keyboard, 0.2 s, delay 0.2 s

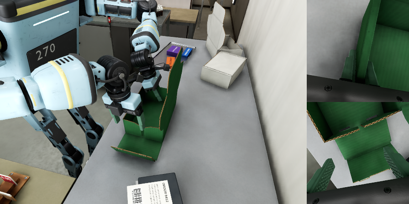R -78 480 449, 14 99 0, 89 -13 -43, 91. L 38 575 700, 41 90 -13, -30 0 -95, 9. Base. Camera 600, 1 65 76, 100 -1 0

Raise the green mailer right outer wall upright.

R> d2 r3 s21 i8 e15 j2 x23 L> x9
